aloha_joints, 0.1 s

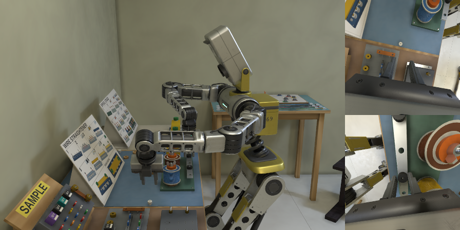R joints 95 18 -102 124 -92 79 14, 283 -19 71, 0 0 -100, 100 2 0, 29. L joints 90 57 -86 60 -67 96 -94, 501 380 147, -7 -41 -91, -99 17 0, 35. Torso joints 364. Base. Camera 555 1540 733, -12 -95 -28, -99 13 -2
[1.574, 0.999, -1.495, 1.054, -1.175, 1.683, -1.646, 0.32, 1.655, 0.316, -1.777, 2.160, -1.607, 1.380, 0.252, 0.26, 0.364, 0.000, 0.000, 0.000]

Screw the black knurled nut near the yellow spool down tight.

[1.574, 1.000, -1.494, 1.058, -1.175, 1.683, -1.644, 0.32, 1.660, 0.351, -1.780, 2.201, -1.612, 1.380, 0.257, 0.26, 0.364, 0.000, 0.000, 0.000]
